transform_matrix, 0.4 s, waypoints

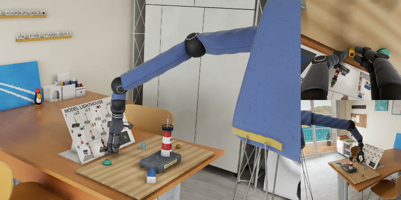R 938 -21 49, 4 2 -100, -50 87 0, 17, tips 0 -20 176, 15 20 178, -15 19 178. Base. Camera -431 1226 834, 65 -71 -26, -73 -68 4
matrix: -0.865 -0.500 0.040 0.938 -0.499 0.866 0.024 -0.021 -0.047 0.001 -0.999 0.049; gripper: 0.017; thumb: 0.000 -0.020 0.176; index: 0.015 0.020 0.178; middle: -0.015 0.019 0.178
base: 0.000 0.000 0.000

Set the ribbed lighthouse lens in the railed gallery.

matrix: -0.865 -0.500 0.040 0.939 -0.499 0.866 0.024 -0.021 -0.047 0.001 -0.999 0.049; gripper: 0.010; thumb: 0.000 -0.019 0.176; index: 0.015 0.017 0.178; middle: -0.015 0.013 0.178
